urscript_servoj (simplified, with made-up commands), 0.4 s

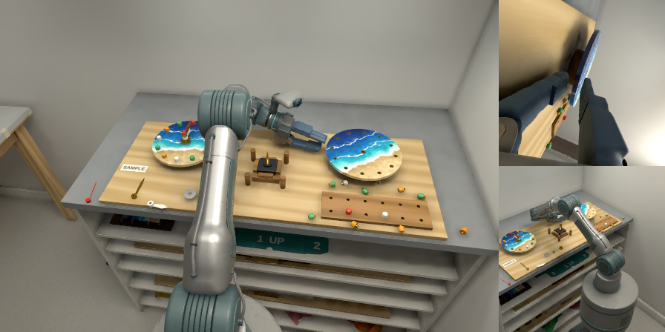R joints -5 53 78 -71 93 -137, 647 -181 69, -17 -96 -22, -4 -22 97, 24. Torso joints 49. Base. Camera -201 -171 789, 68 19 -71, 21 -98 -5
servoj([-0.0863, 0.9190, 1.3582, -1.2325, 1.6154, -2.3920])
rq_move(187)
set_torso([0.049])
set_base([0.000, 0.000, 0.0000])

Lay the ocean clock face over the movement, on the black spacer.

servoj([-0.0760, 0.9007, 1.3751, -1.2096, 1.5805, -2.3936])
